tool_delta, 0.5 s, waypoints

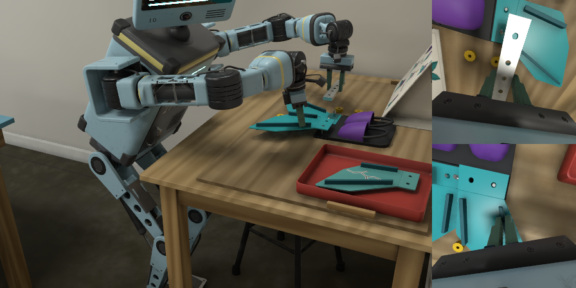R 265 637 1437, 20 98 0, -4 1 -100, 7. L 419 598 1652, 1 100 -1, -89 1 46, 32. Base. Camera 703, -1 44 90, 100 3 0

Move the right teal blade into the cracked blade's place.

R498501508500500500493 L500500499500500500468 B500500500
